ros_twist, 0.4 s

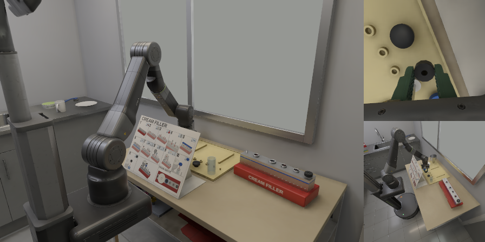R 549 78 79, 0 0 -100, -96 29 0, 30. Base. Camera -298 -807 665, 65 70 -32, 73 -69 -2

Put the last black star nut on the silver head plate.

twist: {linear: {x: 0.061, y: -0.097, z: 0.039}, angular: {x: 0.01, y: 0.00, z: 1.57}}
gripper: {position: 0.020}
cmd_vel: {linear: {x: 0.000, y: 0.000}, angular: {z: 0.000}}
